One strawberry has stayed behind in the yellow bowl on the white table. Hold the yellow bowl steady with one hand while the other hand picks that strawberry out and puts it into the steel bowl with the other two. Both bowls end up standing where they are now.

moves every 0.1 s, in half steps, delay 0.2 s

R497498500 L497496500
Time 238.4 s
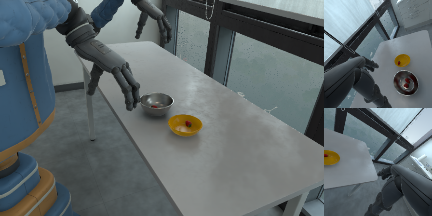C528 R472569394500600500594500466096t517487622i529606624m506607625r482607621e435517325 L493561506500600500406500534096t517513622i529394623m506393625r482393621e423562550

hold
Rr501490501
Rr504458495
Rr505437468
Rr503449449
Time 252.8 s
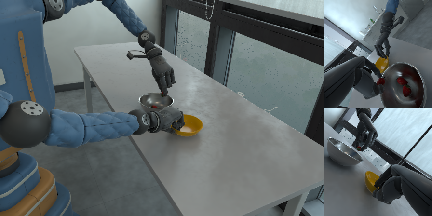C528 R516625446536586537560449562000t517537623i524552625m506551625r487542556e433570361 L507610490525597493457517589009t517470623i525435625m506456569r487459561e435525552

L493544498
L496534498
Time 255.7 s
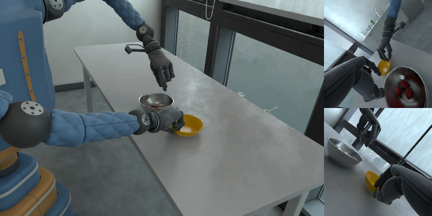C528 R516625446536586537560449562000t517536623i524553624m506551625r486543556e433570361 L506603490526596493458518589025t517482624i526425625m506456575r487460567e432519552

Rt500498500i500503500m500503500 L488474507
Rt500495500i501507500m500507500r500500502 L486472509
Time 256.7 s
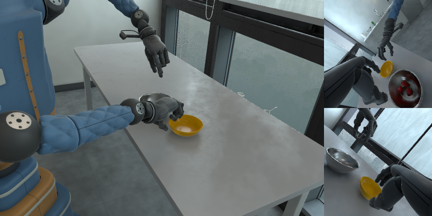C528 R511612441536586537560448561045t517516623i526577624m506577625r487540566e433570350 L500590494526596493458518589039t516492623i527416625m506456575r487460567e422510553

R479426481 L493484504
R486452489 L494490502
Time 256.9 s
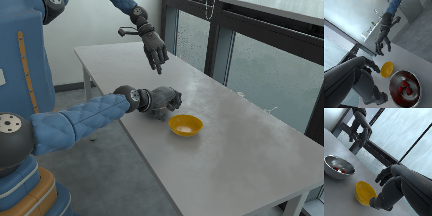C528 R508601438537586537560448561045t517516623i526578624m506577625r487540566e434567343 L499587495526596493458518589039t516492623i527416625m506456575r487460567e420508553

R492476494
L497496500
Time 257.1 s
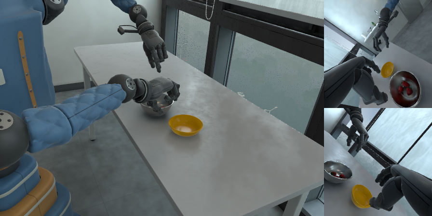C528 R506594437536586537560448561045t517516623i526578624m506577625r487540566e434563338 L498586496526596493458518589039t516492623i527416625m506456575r487460567e419507553

hold
hold
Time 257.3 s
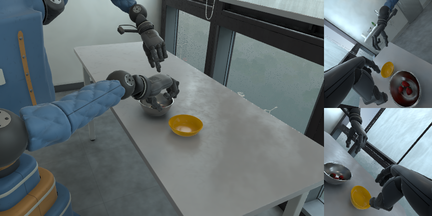C528 R506593436536586537560448561045t517516623i526578624m506577625r487540566e434561337 L498586496526596493458518589039t516492623i527416625m506456575r487460567e418507553

hold
hold
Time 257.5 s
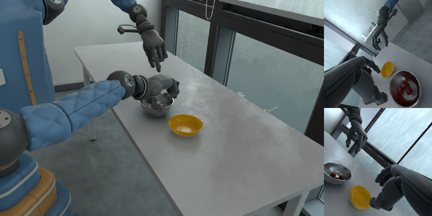C528 R506593436536586537560448562045t517516623i526578624m506577625r487540566e434561337 L498586496526596493458518589039t516492623i527416625m506456575r487460567e418507553

hold
hold
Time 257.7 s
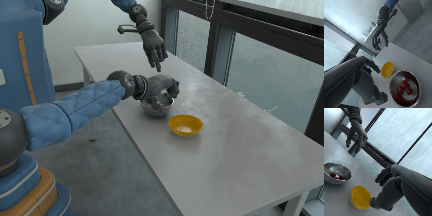C528 R506593436536586537560448562045t517516623i526578624m506577625r487540566e434561337 L498586496526596493458518589039t516492623i527416625m506456575r487460567e418507553

hold
hold
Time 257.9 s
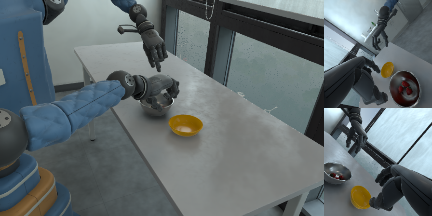C528 R506593436536586537560448562045t517516623i526578624m506577625r487540566e434561337 L498586496526596493458518589039t516492623i527416625m506456575r487460567e418507553

hold
hold
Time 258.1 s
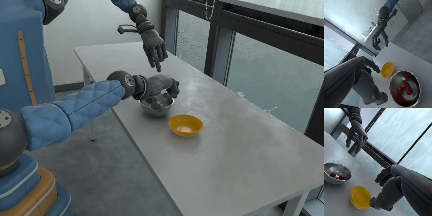C528 R506593436536586537560448562045t517516623i526578624m506577625r487540566e434561337 L498586496526596493458518589039t516492623i527416625m506456575r487460567e418507553

done
